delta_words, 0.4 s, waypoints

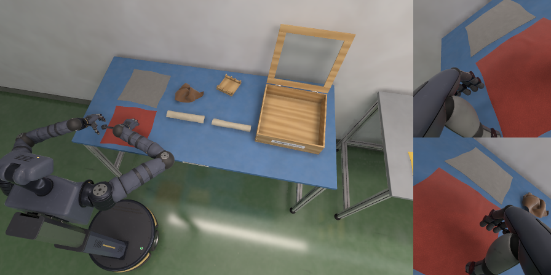R -529 1386 793, -10 99 3, 17 -1 98, 69, tips 15 7 126, 21 90 126, 4 92 125, -12 93 122, -27 93 108. L -723 1388 828, 10 100 0, -18 2 -98, 80, tips 15 2 125, 21 -92 126, 4 -95 126, -13 -94 122, -28 -95 107. Base. Camera 2341, -3 88 47, 100 4 0

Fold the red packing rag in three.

R right 31 down 41 away 16 cw 1 open 8t500494499i500502499m500501500r500500500l500502500 L right 33 down 39 away 20 cw 1 close 6t500495501i500501500m500502500r500501500l500500501
